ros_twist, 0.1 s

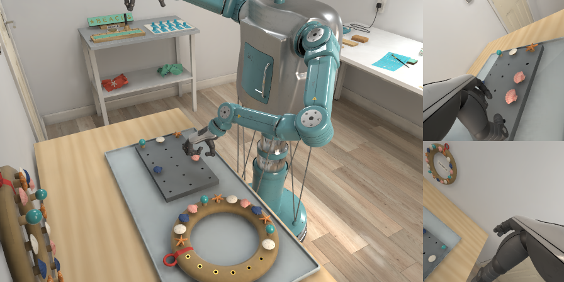R 490 -170 535, 0 -1 -100, 100 0 0, 96, tips 15 -12 123, 21 106 124, 4 106 125. L 442 140 69, 1 -1 -100, -89 46 -1, 24, tips 17 -20 106, 16 -75 108, 6 -43 74. Base. Camera 838 1033 820, -37 -73 -57, -89 45 0

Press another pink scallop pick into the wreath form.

right_twist: {linear: {x: 0.000, y: 0.000, z: 0.000}, angular: {x: 0.00, y: 0.00, z: 0.00}}
right_gripper: {position: 0.096}
right_thumb: {thumb_x: 0.000, thumb_y: 0.000, thumb_z: 0.000}
right_index: {index_x: 0.000, index_y: 0.000, index_z: 0.000}
right_middle: {middle_x: 0.000, middle_y: 0.000, middle_z: 0.000}
left_twist: {linear: {x: 0.004, y: -0.100, z: 0.001}, angular: {x: 0.01, y: -0.01, z: -0.52}}
left_gripper: {position: 0.024}
left_thumb: {thumb_x: 0.000, thumb_y: 0.000, thumb_z: 0.000}
left_index: {index_x: 0.000, index_y: 0.000, index_z: 0.000}
left_middle: {middle_x: 0.000, middle_y: 0.000, middle_z: 0.000}
cmd_vel: {linear: {x: 0.000, y: 0.000}, angular: {z: 0.00}}
